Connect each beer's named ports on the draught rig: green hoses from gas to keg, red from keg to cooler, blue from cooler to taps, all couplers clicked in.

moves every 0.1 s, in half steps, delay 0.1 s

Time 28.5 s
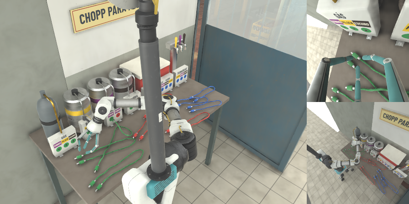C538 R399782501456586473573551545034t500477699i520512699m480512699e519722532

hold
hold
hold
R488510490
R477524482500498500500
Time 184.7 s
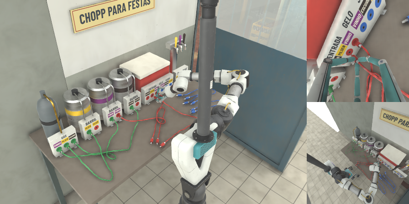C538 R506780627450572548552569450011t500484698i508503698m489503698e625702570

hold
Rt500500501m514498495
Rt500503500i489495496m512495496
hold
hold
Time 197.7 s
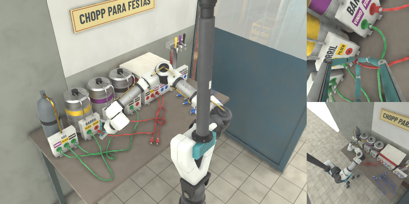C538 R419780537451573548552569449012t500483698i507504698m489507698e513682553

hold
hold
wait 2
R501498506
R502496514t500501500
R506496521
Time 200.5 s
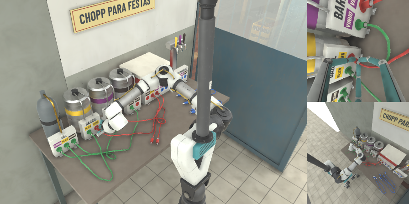C538 R416781542449570550529569433012t500485697i508504698m490509698e514688555

R492498510515500516500i482492492m515490494
R490498510518500519500
R488494510520500519500i482493493
R484494515517500517500t500504499
R483492517512502512500t500506498i482489493m514487494
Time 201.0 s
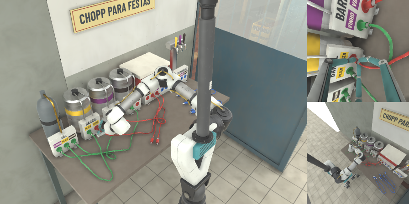C538 R415780543443561555523576439010t500488696i507505698m491510697e512689554

R479492522508502509500m514486494
R479492520505502505500
R483490519
Rt500504499m514485494
hold
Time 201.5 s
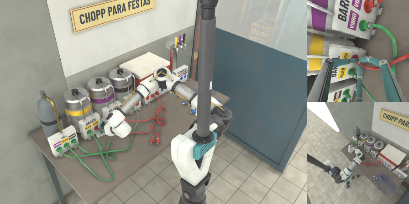C538 R414780544441556558520580443010t500492695i508507698m492512697e511690553

hold
R495496505i481486492e497496496
R505502495m514486494
R510502488500500500500t500499501i488491496m509489497
R512502486495500495500t500492503i502500500m497496500
R510498490487500486500t500488503i512507501m490502501
R507494493482500481500t500489502i513510501m489504501
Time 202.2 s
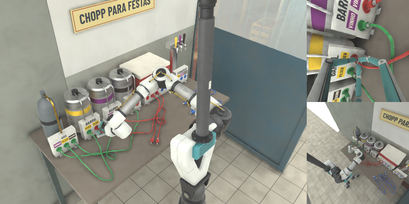C538 R415781543441556558520580443011t500487698i508503698m490508699e511689552

R503482495482500481500
R503468493483500483500t500498500i503502500
R510444490488498488500m499500500e524460510
R518428487492492491500m500499500
R527432489492480489500
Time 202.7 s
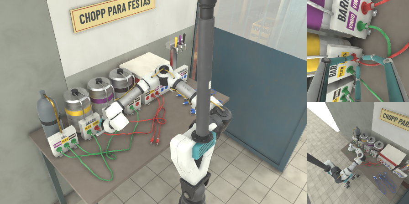C538 R416777541448569551528570434035t500476699i521512699m479512699e515685555

R534446494491466483500m501500500
R541460503488452476500
R550468506487440470500
R560472508489430469500
R572478506493424473500
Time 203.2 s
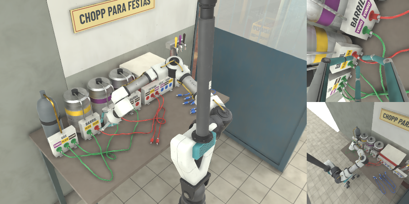C538 R424767540448579533552560439034t500476699i521512699m480512699e529678563

R585488508499418482500
R595496508502416489500e638536561
R603500507503414495500
R605502506506414497500
R605502506506414499500
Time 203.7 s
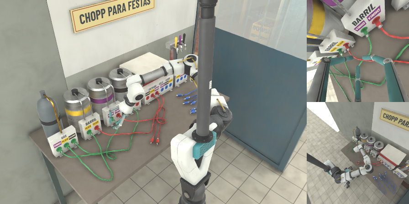C538 R441766540449586503584550478034t500476699i520512699m480512699e555682576

R603504507506414501500
R603502507504414501500
R602504505504412501500
R602504505504412501500
R600504505504412501500
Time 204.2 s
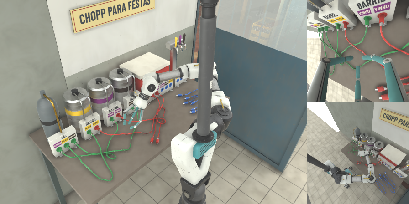C538 R463766540456587477581550530034t500476699i520512699m480512699e579695581

R598504503505416503500e559530498
R594506502505418503500
R587520501503426504500
R579536501501432504500
R571556502498444502500
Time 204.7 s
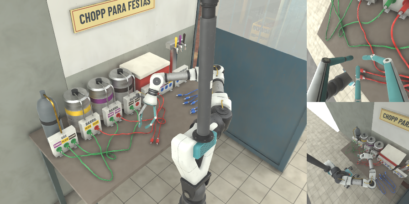C538 R484768539473587458550550571034t500476699i520512699m480512699e591701581

R561566502498452502500
R549564502498462502500
R536552500498472502500
R522534498500482502500
hold
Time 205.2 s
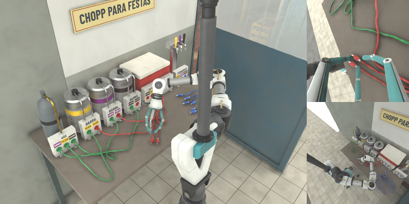C538 R497780540487586450523552583034t500476699i521512699m480512699e595708580

hold
R501500496
hold
hold
R495510483e492500501
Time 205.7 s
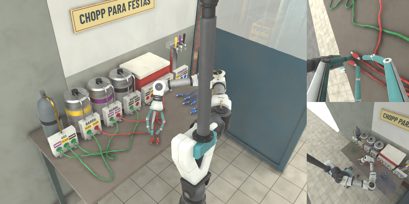C538 R498782539488586450519551584034t500476699i520512699m480512699e595709580

R489524471e484504503
R488538468500498500500
R490542475
R496540487
R499532494500500500500
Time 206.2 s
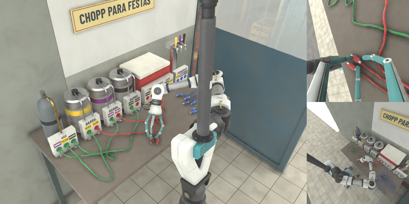C538 R496788535489586450519551584034t500476699i521512699m480512699e592710581

R499520496
R499512496
Rt500502500i499501501m502501501
R501510494t500505500i497501501m503501501
Rt500500501i497501501m503501501
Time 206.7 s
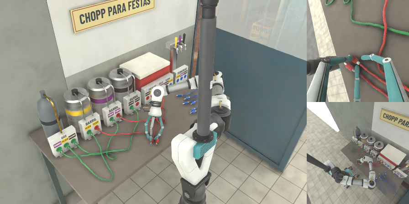C538 R496790535488586450519551584030t500476699i519508698m481508698e591711581

Rt500499500i497501501m504501501
Rt500499500i497500501m504500501
Ri497500501m504501501
Ri496501501m500503501
Ri496501501
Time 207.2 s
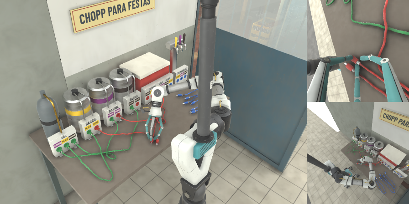C538 R496791535488586450519552583025t500475700i515506699m486505699e592712581

Ri496500501m498504501
Ri496500501
Ri495500500
Ri495499500
Ri495499500
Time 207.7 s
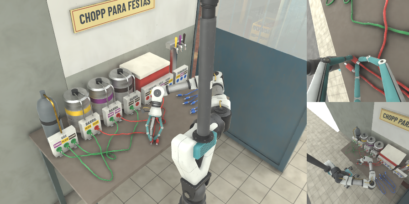C538 R496791535488585449519552583021t500475700i509504699m485506698e592712581

Rt500505499i495499498m504501500
Rt500508498i491496496m509498498
hold
Rt500508498
Rm507498498
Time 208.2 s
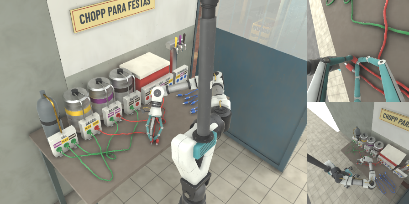C538 R496791535488585449519552583018t500476699i507504699m487505698e592712581

R504506497
R506506497
hold
R505506495
hold
